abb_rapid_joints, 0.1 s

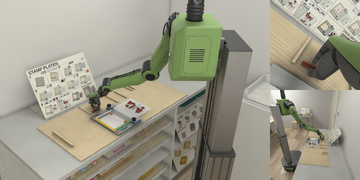R joints 16 25 47 -35 41, 502 -462 23, -1 -1 -100, 75 -66 0, 11, tips 16 28 124, 15 62 125, 6 44 74, -10 40 66. Torso joints 900. Base. Camera 305 1175 1067, -2 -87 -49, -100 2 2
MoveAbsJ [15.6,24.7,47.5,-35.3,40.6], vmax, fine, tool0;
g_MoveTo 10.6;
Set_thumb [15.9,27.5,124.4];
Set_index [15.3,62.4,125.2];
Set_middle [6.4,43.8,74.0];
Set_ring [-9.8,40.0,65.7];
Set_torso [900.1];
Set_base [0.0,0.0,0.0];

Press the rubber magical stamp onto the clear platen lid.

MoveAbsJ [15.5,24.8,47.6,-35.4,40.6], vmax, fine, tool0;
g_MoveTo 8.4;
Set_thumb [14.8,30.2,124.4];
Set_index [14.9,62.7,125.1];
Set_middle [6.4,43.8,74.2];
Set_ring [-9.8,40.4,65.5];
